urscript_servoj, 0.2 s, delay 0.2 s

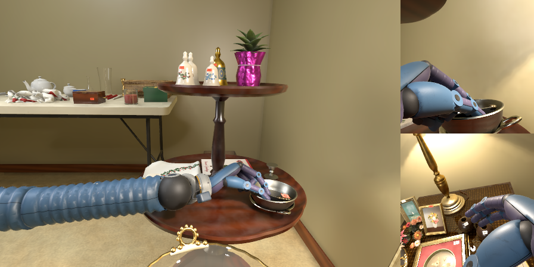R joints 46 23 -31 136 32 -87 95, 609 23 258, 11 82 -57, 96 -23 -15, 116, tips 15 -27 139, 23 111 142, 6 111 142, -11 111 137. L joints 10 45 9 93 -32 -12 112, 785 699 48, 88 -12 -46, -44 -59 -68, 0, tips 18 -34 144, 15 -49 142, 6 -37 68, -9 -36 58. Torso joints 169. Camera 596 189 344, 4 97 -25, 100 -3 1
servoj([0.7989, 0.3951, -0.5390, 2.3785, 0.5653, -1.5222, 1.6555]) # right
rq_move(0) # right
set_thumb([0.015, -0.027, 0.139]) # right
set_index([0.023, 0.111, 0.142]) # right
set_middle([0.006, 0.111, 0.142]) # right
set_ring([-0.011, 0.111, 0.137]) # right
servoj([0.1748, 0.7891, 0.1495, 1.6310, -0.5605, -0.2044, 1.9509]) # left
rq_move(255) # left
set_thumb([0.018, -0.034, 0.144]) # left
set_index([0.015, -0.049, 0.142]) # left
set_middle([0.006, -0.037, 0.068]) # left
set_ring([-0.009, -0.036, 0.058]) # left
set_torso([0.169])

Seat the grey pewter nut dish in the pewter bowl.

servoj([0.1728, 0.8047, 0.1442, 1.6424, -0.5445, -0.2190, 1.9510]) # left
set_thumb([0.019, -0.031, 0.145]) # left
set_index([0.015, -0.052, 0.142]) # left
set_middle([0.006, -0.037, 0.066]) # left
set_ring([-0.010, -0.036, 0.058]) # left
